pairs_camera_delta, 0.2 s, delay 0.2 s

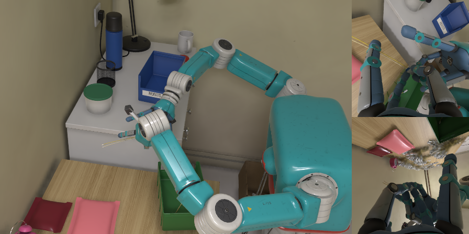R -83 58 1288, -45 81 -37, 43 -17 -89, 4, tips 0 -8 123, 85 0 117, 0 9 123, -85 0 117. L -96 61 1274, -18 19 97, 0 -98 19, 7, tips 0 10 123, 78 0 121, 0 -10 123, -81 0 120. Camera 1068, 9 -80 -59

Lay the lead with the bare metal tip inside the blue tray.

R: position x=+0 y=+0 z=+0 grip=-4 thumb thumb_x=+0 thumb_y=+8 thumb_z=-5 index index_x=+0 index_y=+0 index_z=+0 middle middle_x=+0 middle_y=-13 middle_z=-7 ring ring_x=+0 ring_y=+0 ring_z=+0 | L: position x=+0 y=+0 z=+0 grip=+11 thumb thumb_x=+0 thumb_y=+7 thumb_z=+0 index index_x=+5 index_y=+0 index_z=-3 middle middle_x=+0 middle_y=-6 middle_z=+0 ring ring_x=-4 ring_y=+0 ring_z=-2
